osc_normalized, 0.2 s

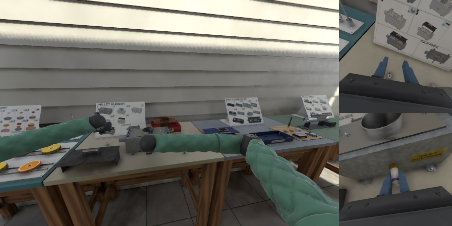R 801 -6 47, 76 0 -65, -1 -100 0, 18. L 977 299 115, 77 13 -62, 17 -99 0, 40. Base. Camera 156 -16 492, 93 -18 -31, -19 -98 0

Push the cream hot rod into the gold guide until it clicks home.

[0.000, 0.000, 0.000, -0.003, 0.004, 0.002, 0.19, 0.000, 0.000, 0.000, 0.000, 0.000, 0.000, 0.27, 0.000, 0.000, 0.000]
